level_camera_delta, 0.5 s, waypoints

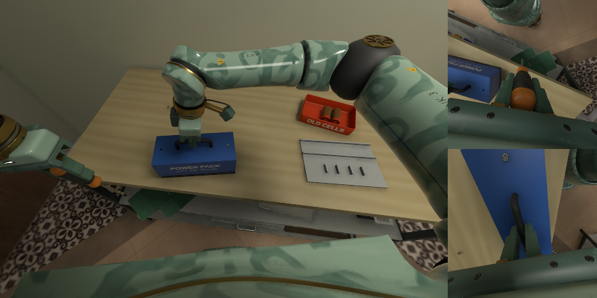R -88 398 281, -12 99 -1, 7 0 -100, 11. L -306 337 150, 20 98 1, -98 20 -1, 29. Base. Camera 522, 0 84 54, 100 0 0

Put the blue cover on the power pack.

R502498498501500501490 L501500500500500500471 B500500500
